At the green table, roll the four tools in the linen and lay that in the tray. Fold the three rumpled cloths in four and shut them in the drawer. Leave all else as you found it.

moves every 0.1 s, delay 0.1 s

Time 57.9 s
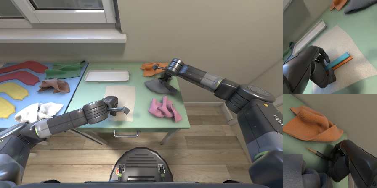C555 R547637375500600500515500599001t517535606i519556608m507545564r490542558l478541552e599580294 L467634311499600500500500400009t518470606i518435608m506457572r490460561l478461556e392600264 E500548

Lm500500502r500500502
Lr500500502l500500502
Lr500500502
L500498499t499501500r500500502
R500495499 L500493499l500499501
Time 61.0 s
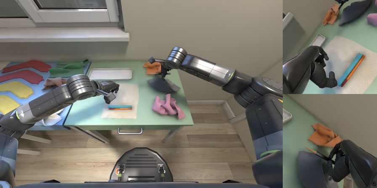C555 R537617365500600500503500600000t517535606i519555608m506545564r490542558l478541552e598571292 L465619323499600500463499407024t517480606i517425608m506457574r490460566l478461560e383588264 E500548

B465549499
B469544499
B474536499
B483524500
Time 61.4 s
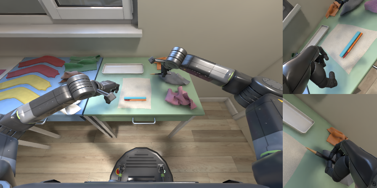C555 R538617367500600501503499600000t517535606i519555608m506545564r490542558l478541552e601571294 L466619324500600500463500407024t517480606i517425608m506457574r490460566l478461560e386589267 E500548

B492511500
hold
hold
hold
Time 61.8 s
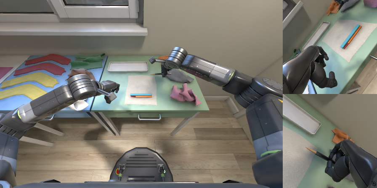C555 R539617367500600501503499600000t517535606i519555608m506545564r490542558l478541552e602571295 L466619324500600500463500407024t517480606i517425608m506457574r490460566l478461560e388589268 E500548

hold
hold
hold
hold
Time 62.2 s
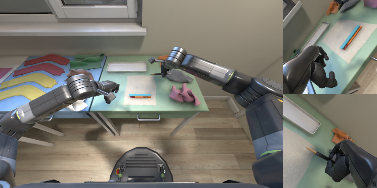C555 R538617366500600501503499600000t517535606i519555608m506545564r490542558l478541552e602571295 L466619324500600500463500407024t517480606i517425608m506457574r490460566l478461560e387589267 E500548

R501499500
hold
hold
R495500495499500500500
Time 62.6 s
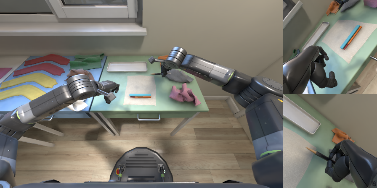C555 R538617366500600500503500600000t517535606i519555608m507545564r490542558l478541552e602571294 L465619324500600500463500407024t517480606i517425608m506457574r490460566l478461560e387589267 E500548

R489501491498500500500
R481503486496501500500
R478503483495501500500
R475503482495501500500
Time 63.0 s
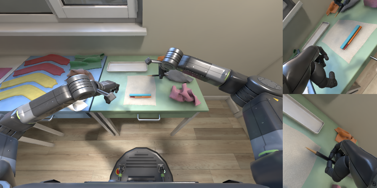C555 R531618362500600496504504600000t517535606i519555608m506545564r490542558l478541552e598572296 L465619324500600500463500407024t517480606i517425608m506457574r490460566l478461560e387589267 E500548

R476503482495501500500
R475504481495501501500
R475504481494501501500
R476504482494501500500
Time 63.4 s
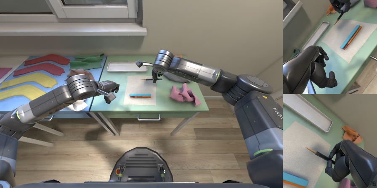C555 R521620354499599488506512599000t517535606i519555608m506545564r490542558l478541552e592573299 L466619324500600500463500407024t517480606i517425608m506457574r490460566l478461560e387589267 E500548

R475504482495501500500
R475505481495501501500
R477506481495501501500
R480510481494500501500
